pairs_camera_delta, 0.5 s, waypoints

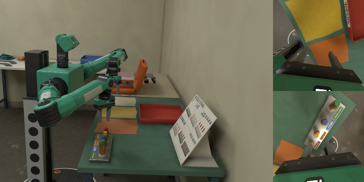R -178 155 1515, -6 97 25, -74 13 -66, 44. L -167 6 1943, -5 96 26, 86 18 -49, 72. Base. Camera 713, 5 -96 -26

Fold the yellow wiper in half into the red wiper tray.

R: position x=-5 y=-14 z=+57 rotation rx=-0.8 ry=+12.8 rz=+3.6 grip=+3 | L: position x=+0 y=+16 z=-9 rotation rx=+1.0 ry=-18.4 rz=-5.3 grip=-7 | base forward=+0 left=+0 turn_left=+0.0
